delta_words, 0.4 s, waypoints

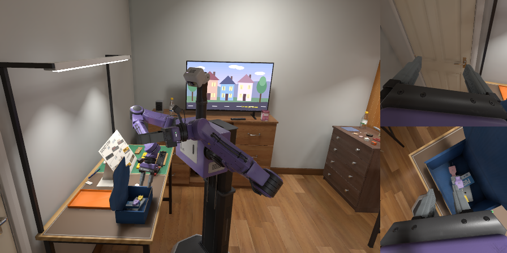R -240 739 1133, -16 88 -44, -94 0 34, 40. L -158 302 747, -95 7 -32, -28 30 91, 94. Base. Camera 1687, 1 32 95, 100 -2 0

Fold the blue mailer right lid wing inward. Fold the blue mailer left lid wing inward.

R left 1 away 2 tipaway 0 L left 3 up 1 away 3 tipaway 0 B500500385
